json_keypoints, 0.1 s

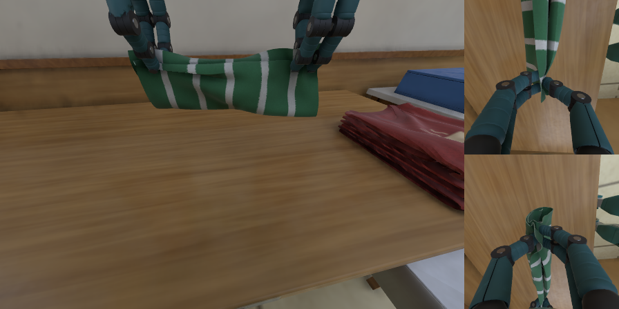R 443 -100 1029, 10 0 -99, -99 -3 -10, 0, tips 0 -9 144, 12 4 146, -12 3 145. L 446 108 1031, 9 0 -100, -100 0 -9, 0, tips 0 9 145, 12 -5 147, -12 -5 145. Base. Head 0 38. Camera 194 0 1058, 79 0 -62, 0 -100 0
{"right": {"points": [430.9, -99.8, 1148.4, 452.9, -99.8, 1030.0, 433.0, -100.4, 1028.0], "thumb": [0.0, -8.7, 144.0], "index": [11.5, 3.7, 145.8], "middle": [-11.5, 3.3, 145.5]}, "left": {"points": [435.6, 108.5, 1150.4, 436.4, 108.1, 1030.0, 456.4, 108.0, 1031.8], "thumb": [0.0, 9.1, 145.3], "index": [11.5, -5.1, 146.5], "middle": [-11.5, -5.4, 145.5]}, "base": [0.0, 0.0, 0.000], "head": [-0.001, 0.664]}

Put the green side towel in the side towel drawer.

{"right": {"points": [431.4, -99.7, 1148.3, 453.3, -99.8, 1029.9, 433.4, -100.4, 1027.9], "thumb": [0.0, 14.9, 129.5], "index": [11.5, -16.0, 134.9], "middle": [-11.5, -15.4, 135.0]}, "left": {"points": [435.9, 108.5, 1150.3, 436.8, 108.1, 1029.9, 456.7, 108.1, 1031.7], "thumb": [0.0, -17.3, 129.3], "index": [11.5, 15.7, 135.4], "middle": [-11.5, 13.1, 135.4]}, "base": [5.3, -3.9, -0.091]}
